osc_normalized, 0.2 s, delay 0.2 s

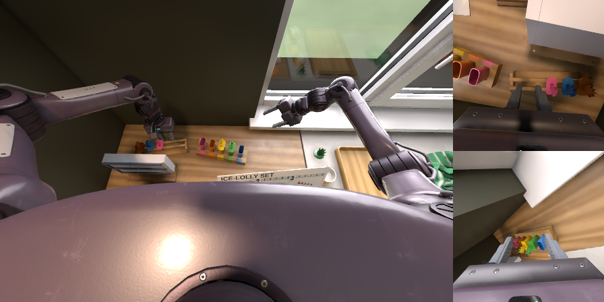R 548 -200 223, 15 61 -78, -52 -62 -59, 65. L 480 275 165, -9 -4 -100, -8 100 -3, 26. Base. Head 0 66. Camera 116 0 848, 40 0 -92, 0 -100 0

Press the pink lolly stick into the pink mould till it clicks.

[-0.001, 0.002, 0.001, 0.000, 0.000, 0.000, -0.19, 0.017, 0.131, -0.039, 0.020, -0.057, 0.047, 0.52, 0.000, 0.000, 0.000, 0.000, 0.000]
